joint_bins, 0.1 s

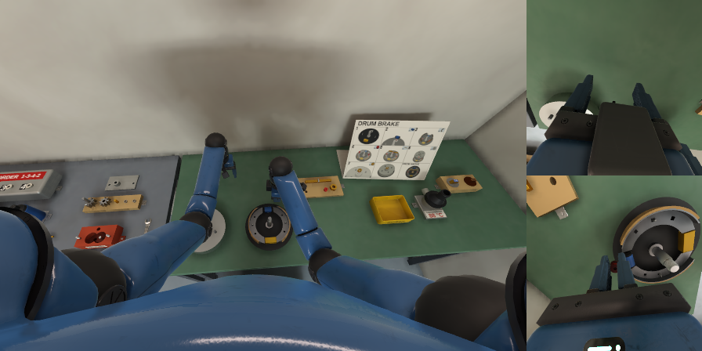R joints -26 13 94 -1 -107 -63, 472 -31 988, 1 -1 -100, -100 2 -1, 16. L joints -1 24 74 0 -98 13, 580 209 967, 0 0 -100, 21 -98 0, 74. Torso joints 836. Base. Camera 99 5 1747, 53 3 -85, 6 -100 0

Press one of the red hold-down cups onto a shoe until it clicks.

117 125 134 128 125 131 0 128 128 128 128 128 128 201 128 128 128 128
